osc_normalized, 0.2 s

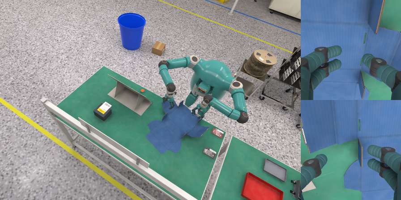R 530 -145 155, -1 8 -100, 11 99 8, 60, tips 0 -45 146, 12 32 147, -12 33 147. L 422 107 129, 16 -2 -99, 12 99 0, 30, tips 0 26 145, 12 -21 146, -12 -22 146. Base. Camera 1404 208 1464, -50 -31 -81, -64 76 10

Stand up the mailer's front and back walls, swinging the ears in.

[0.038, 0.025, -0.035, -0.024, 0.015, -0.001, 0.33, 0.000, 0.039, 0.000, 0.000, -0.022, 0.000, 0.000, -0.037, 0.000, -0.048, 0.061, 0.010, -0.006, -0.037, 0.002, 0.59, 0.000, -0.031, -0.002, 0.000, 0.006, -0.002, 0.000, 0.007, -0.002, 0.000, 0.000, 0.000]
